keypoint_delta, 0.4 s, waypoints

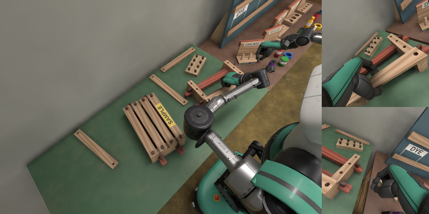R 497 718 723, -21 97 -12, -54 -1 84, 0, tips 9 48 122, 20 42 118, 6 45 62, -10 43 55, -22 42 50. L 309 737 552, -4 100 3, 53 5 -84, 37, tips 15 -20 124, 24 -72 125, 6 -72 125, -10 -43 56, -22 -41 51. Base. Camera 828, -5 85 52, 100 6 0

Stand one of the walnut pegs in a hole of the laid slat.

R500500500t504503498i502497500m500499504r500499504l501498504 L500500499503501497498500505t500501500i500498500m500497500r500502503l500502502 B500500500
